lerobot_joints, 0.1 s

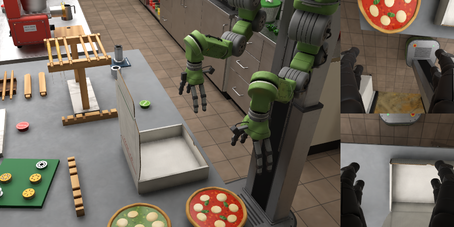R joints -28 -38 91 62 65 -154 3, 390 -37 1056, 0 0 -100, 0 100 0, 126, tips 18 -74 147, 18 74 147, -18 74 147, -18 -74 147. L joints 30 -39 96 61 74 -164 134, 381 372 1084, 0 0 -100, 0 -100 0, 126, tips 18 74 147, 18 -74 147, -18 -74 147, -18 74 147. Torso joints 830. Base. Camera 972 1056 1826, -33 -76 -56, -92 39 2
{"right_j1.pos": -27.8, "right_j2.pos": -38.0, "right_j3.pos": 91.4, "right_j4.pos": 61.9, "right_j5.pos": 65.3, "right_j6.pos": -154.3, "right_j7.pos": 3.1, "right_grip.pos": 100, "right_thumb_x.pos": 18.4, "right_thumb_y.pos": -73.8, "right_thumb_z.pos": 146.7, "right_index_x.pos": 18.4, "right_index_y.pos": 73.6, "right_index_z.pos": 146.7, "right_middle_x.pos": -18.4, "right_middle_y.pos": 73.6, "right_middle_z.pos": 146.7, "right_ring_x.pos": -18.4, "right_ring_y.pos": -73.6, "right_ring_z.pos": 146.7, "left_j1.pos": 30.4, "left_j2.pos": -38.8, "left_j3.pos": 96.4, "left_j4.pos": 60.5, "left_j5.pos": 74.0, "left_j6.pos": -163.6, "left_j7.pos": 133.5, "left_grip.pos": 100, "left_thumb_x.pos": 18.4, "left_thumb_y.pos": 74.0, "left_thumb_z.pos": 146.6, "left_index_x.pos": 18.4, "left_index_y.pos": -74.1, "left_index_z.pos": 146.5, "left_middle_x.pos": -18.4, "left_middle_y.pos": -74.1, "left_middle_z.pos": 146.5, "left_ring_x.pos": -18.4, "left_ring_y.pos": 74.1, "left_ring_z.pos": 146.5, "t1.pos": 830.0, "forward.pos": 0.0, "left.pos": 0.0, "turn_left.pos": 0.0}

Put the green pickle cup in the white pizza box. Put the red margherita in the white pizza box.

{"right_j1.pos": -28.0, "right_j2.pos": -39.4, "right_j3.pos": 91.9, "right_j4.pos": 63.0, "right_j5.pos": 65.3, "right_j6.pos": -154.3, "right_j7.pos": 3.4, "right_grip.pos": 100, "right_thumb_x.pos": 18.4, "right_thumb_y.pos": -73.8, "right_thumb_z.pos": 146.7, "right_index_x.pos": 18.4, "right_index_y.pos": 73.6, "right_index_z.pos": 146.7, "right_middle_x.pos": -18.4, "right_middle_y.pos": 73.6, "right_middle_z.pos": 146.7, "right_ring_x.pos": -18.4, "right_ring_y.pos": -73.6, "right_ring_z.pos": 146.7, "left_j1.pos": 30.7, "left_j2.pos": -40.3, "left_j3.pos": 97.1, "left_j4.pos": 61.6, "left_j5.pos": 74.2, "left_j6.pos": -163.8, "left_j7.pos": 133.4, "left_grip.pos": 100, "left_thumb_x.pos": 18.4, "left_thumb_y.pos": 74.0, "left_thumb_z.pos": 146.6, "left_index_x.pos": 18.4, "left_index_y.pos": -74.1, "left_index_z.pos": 146.5, "left_middle_x.pos": -18.4, "left_middle_y.pos": -74.1, "left_middle_z.pos": 146.5, "left_ring_x.pos": -18.4, "left_ring_y.pos": 74.1, "left_ring_z.pos": 146.5, "t1.pos": 830.0, "forward.pos": 17.8, "left.pos": 2.0, "turn_left.pos": 1.3}
